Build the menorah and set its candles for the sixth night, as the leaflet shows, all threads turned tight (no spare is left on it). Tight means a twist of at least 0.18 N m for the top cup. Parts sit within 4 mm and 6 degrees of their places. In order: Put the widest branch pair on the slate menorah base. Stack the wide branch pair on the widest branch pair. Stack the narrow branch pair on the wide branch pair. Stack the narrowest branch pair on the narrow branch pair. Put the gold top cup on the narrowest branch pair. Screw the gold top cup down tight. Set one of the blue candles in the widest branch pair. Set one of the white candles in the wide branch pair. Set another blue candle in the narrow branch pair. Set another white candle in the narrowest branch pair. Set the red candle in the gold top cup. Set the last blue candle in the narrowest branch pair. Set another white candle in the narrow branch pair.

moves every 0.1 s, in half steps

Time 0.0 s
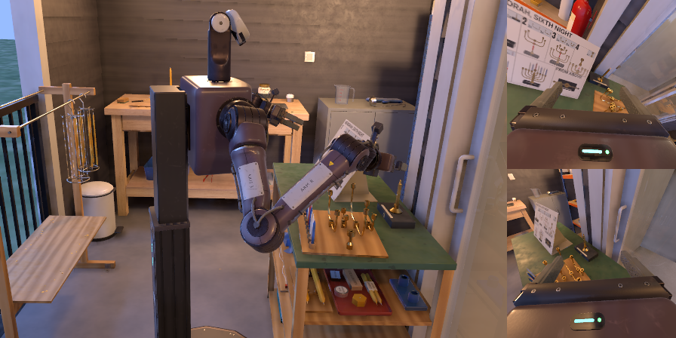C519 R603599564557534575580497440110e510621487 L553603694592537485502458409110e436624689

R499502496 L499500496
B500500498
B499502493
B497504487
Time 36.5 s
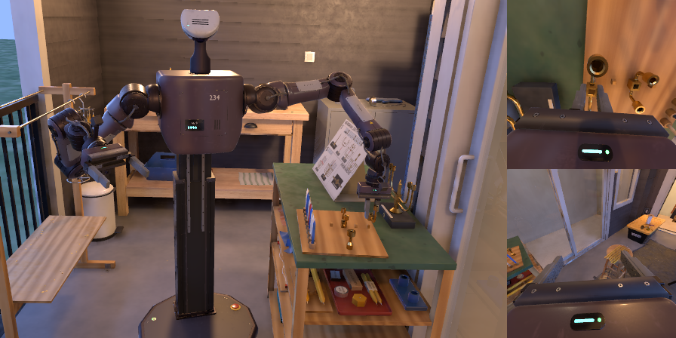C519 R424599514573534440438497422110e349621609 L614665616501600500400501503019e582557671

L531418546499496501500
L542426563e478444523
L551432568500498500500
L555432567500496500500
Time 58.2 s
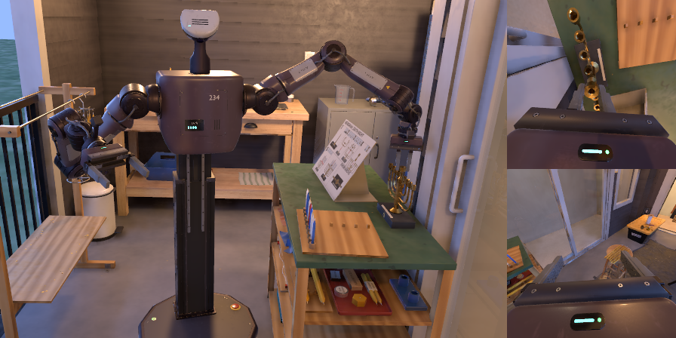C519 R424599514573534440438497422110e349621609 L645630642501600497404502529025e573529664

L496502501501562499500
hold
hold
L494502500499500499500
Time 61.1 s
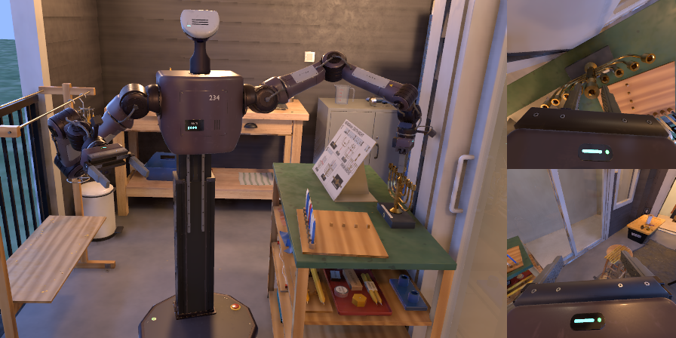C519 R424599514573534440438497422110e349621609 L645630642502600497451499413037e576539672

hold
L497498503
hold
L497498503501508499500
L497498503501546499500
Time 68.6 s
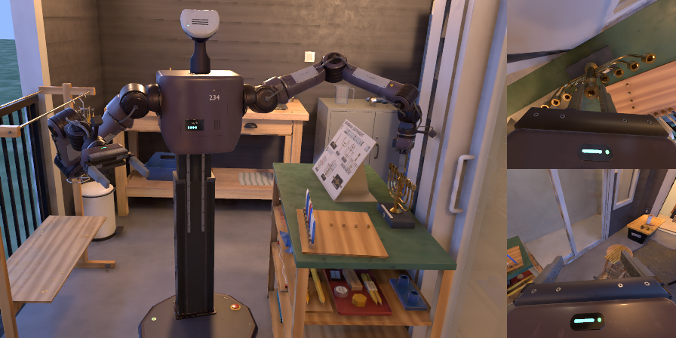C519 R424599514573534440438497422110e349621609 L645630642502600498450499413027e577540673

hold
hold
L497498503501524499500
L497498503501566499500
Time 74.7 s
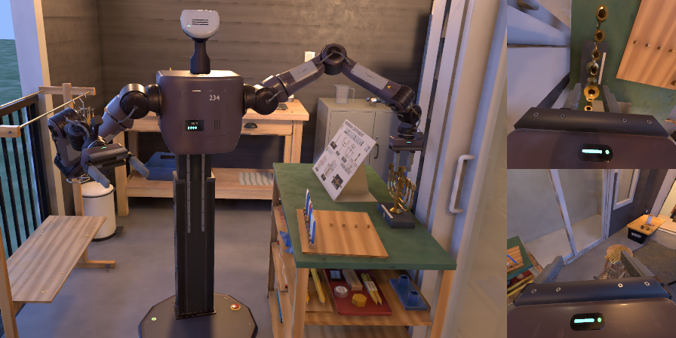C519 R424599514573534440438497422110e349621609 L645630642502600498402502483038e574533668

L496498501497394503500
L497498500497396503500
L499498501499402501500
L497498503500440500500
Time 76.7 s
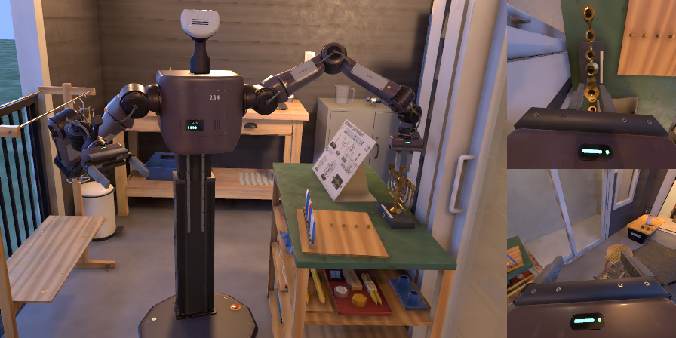C519 R424599514573534440438497422110e349621609 L645630642501600497400501509027e574531666

L497496503501598496500
L496496501503560497500
L494496503503522497500
L494496503500504497500
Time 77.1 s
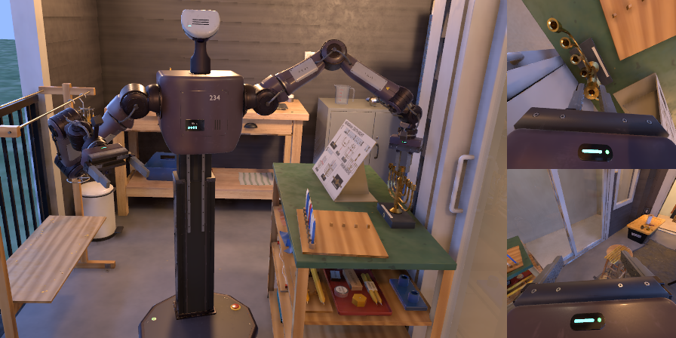C519 R424599514573534440438497422110e349621609 L645630642501600498416502555027e573528662

hold
hold
L496496501499498499511
hold
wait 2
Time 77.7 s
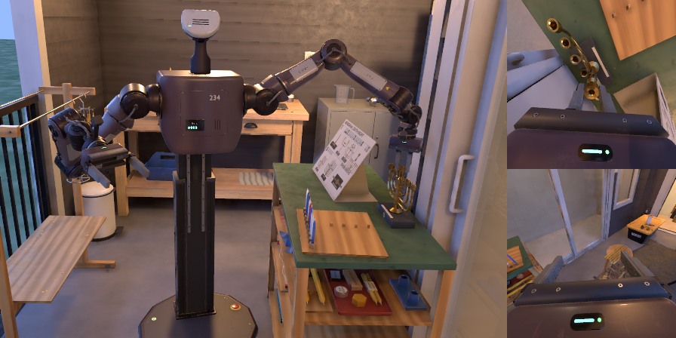C519 R424599514573534440438497422110e349621609 L645630642502600498416502555027e572528663

hold
hold
L500498500500492500500
L500500500499454501500
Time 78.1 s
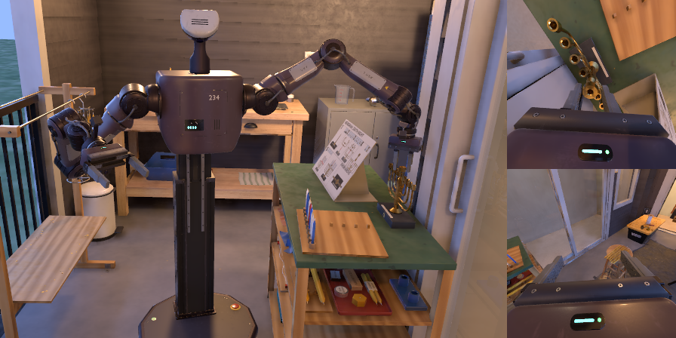C519 R424599514573534440438497422110e349621609 L645630642502600498415503552038e573528663

L499500501499414501500e509524525
L497498503499398501500
L497496503497396503500
L496498501497394503500
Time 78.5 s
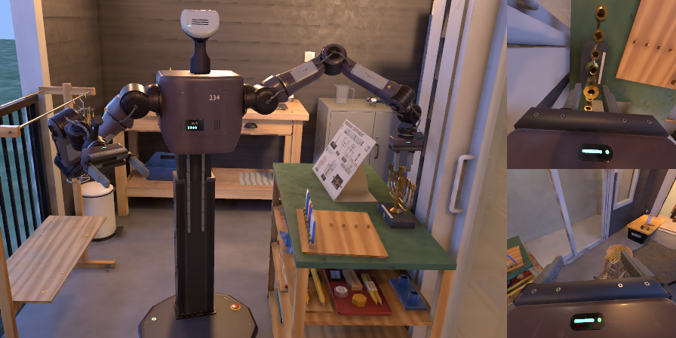C519 R424599514573534440438497422110e349621609 L645630642502600498401501483038e574533668

L497498500499394501500
L499498501499396501500
L497498503499402501500
L496498501499440501500
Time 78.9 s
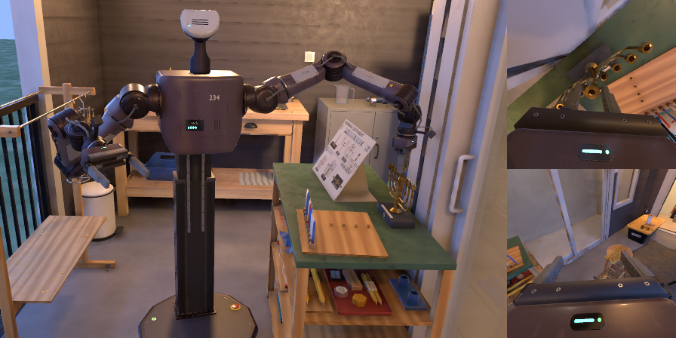C519 R424599514573534440438497422110e349621609 L645630642502600498443499418038e576539672

L497496500500480500500
hold
L497498503500500500483
hold
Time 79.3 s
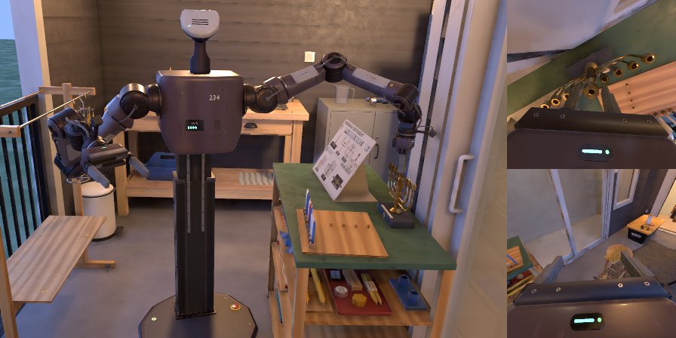C519 R424599514573534440438497422110e349621609 L645630642502600498451499413038e576540672

hold
hold
hold
L497498503
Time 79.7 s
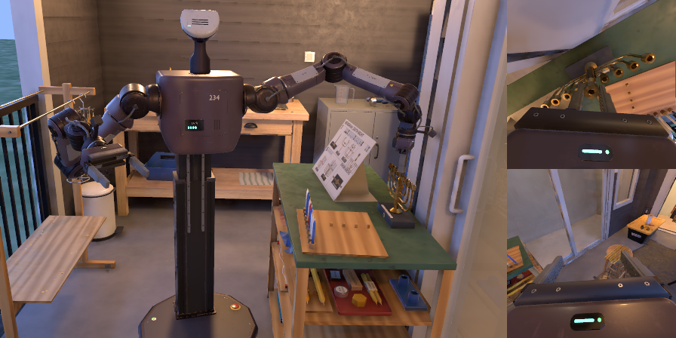C519 R424599514573534440438497422110e349621609 L645630642502600498450499413027e576540672

L497498503500508500500
L497498503501546499493
L497498503501584496504
L497498503501602496500
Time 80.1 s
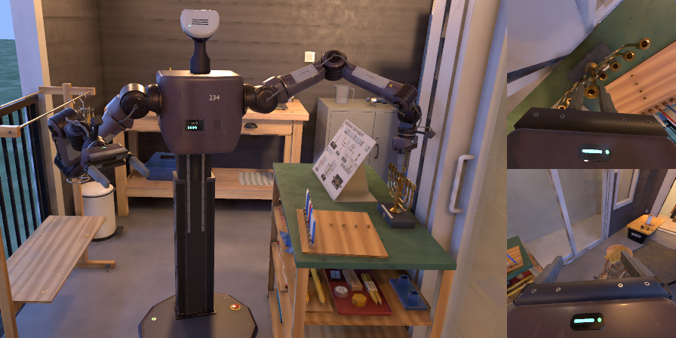C519 R424599514573534440438497422110e349621609 L645630642502600497424500434026e576537671

L497498503503606497500
L497498503503606497500e494478477
L497498503504604496500
L496498501504606496500
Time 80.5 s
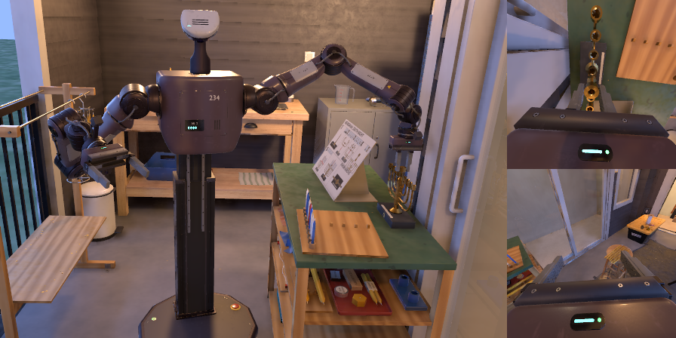C519 R424599514573534440438497422110e349621609 L645630642501600497400501509027e574532667

L496498501504598496500
L496498501500560497500
L494498503499520499500
hold
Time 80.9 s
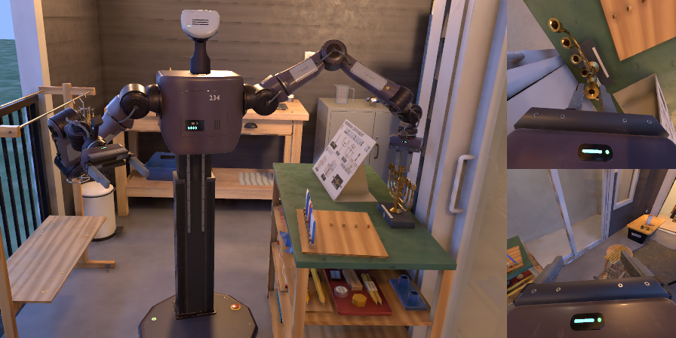C519 R424599514573534440438497422110e349621609 L645630642501600498416502554027e573528663

hold
L496498501500500497511
hold
hold
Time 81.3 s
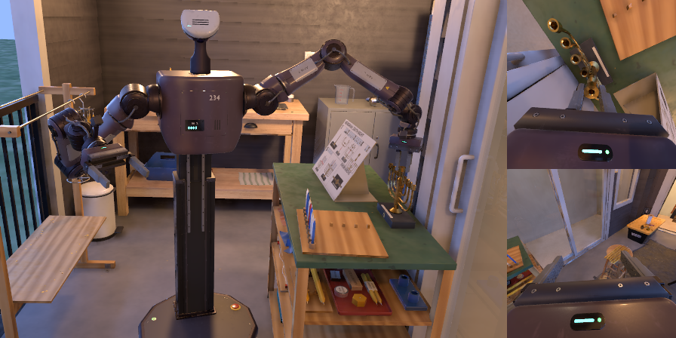C519 R424599514573534440438497422110e349621609 L645630642502600498416503555027e573528663

hold
L496498501
hold
L499498501499474501500
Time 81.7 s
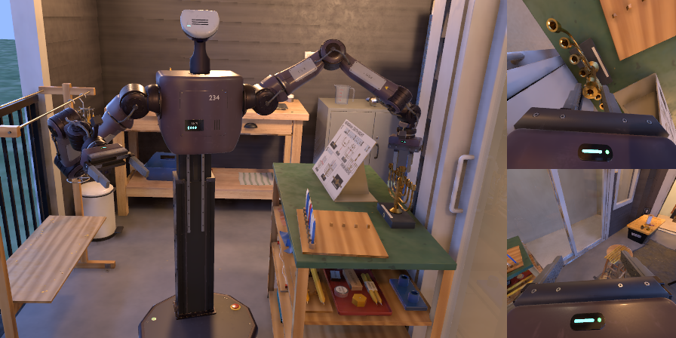C519 R424599514573534440438497422110e349621609 L645630642502600498415503552038e572528663

L499498501499432501500
L499498501499404501500
L499498501497396503500e512530525
L499498501497394503500
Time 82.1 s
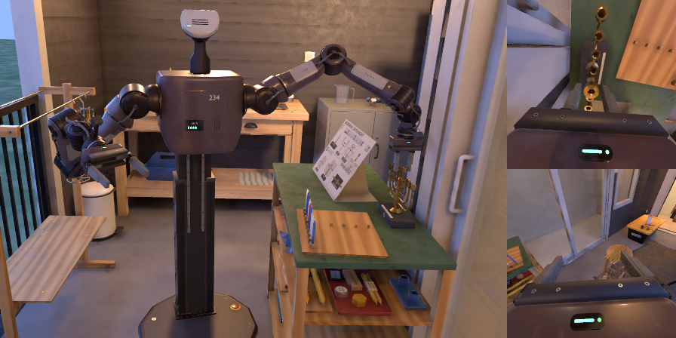C519 R424599514573534440438497422110e349621609 L645630642502600498400502493038e574533668

L496498501497394503500
L496498501499396501500
L497498500499396501500
L497498500499418501500
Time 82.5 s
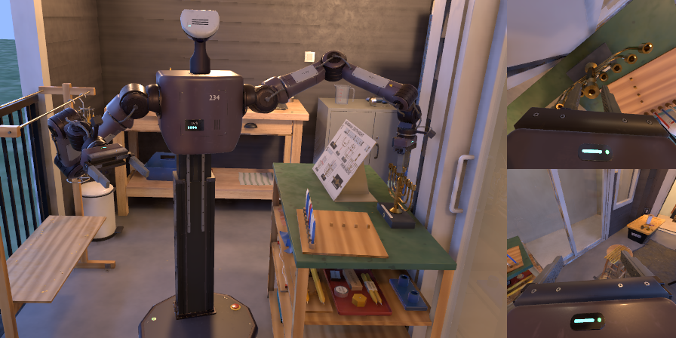C519 R424599514573534440438497422110e349621609 L645630642502600498443499418038e576539672

L496498501499462501500
L497496503500492500500
hold
L497498500500500500483
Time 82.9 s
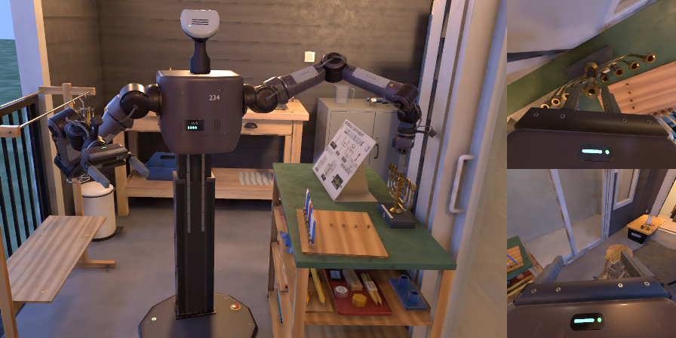C519 R424599514573534440438497422110e349621609 L645630642502600498451499413038e576540673

hold
hold
L497498503
hold
hold
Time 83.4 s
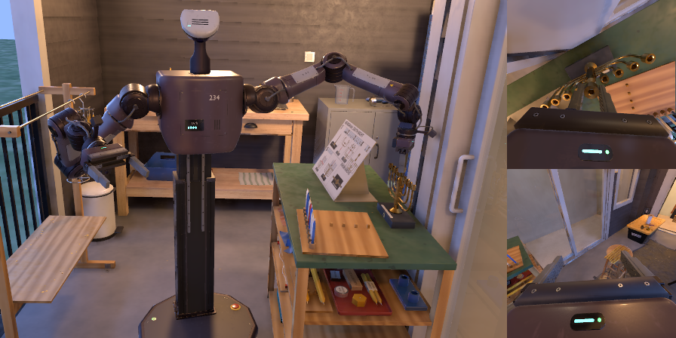C519 R424599514573534440438497422110e349621609 L645630642502600498451499413027e576540673

L497498503501524499493
L497498503501568499504
L497498503503596497500
L497498503501604496500
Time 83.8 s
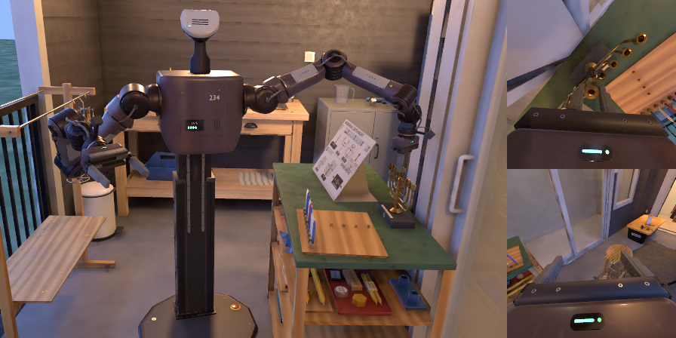C519 R424599514573534440438497422110e349621609 L645630642502600498419500442027e576537670

L497498503503606497500
L497498503503606497500e493478479
L497498503504606496500
L496498501503606494500
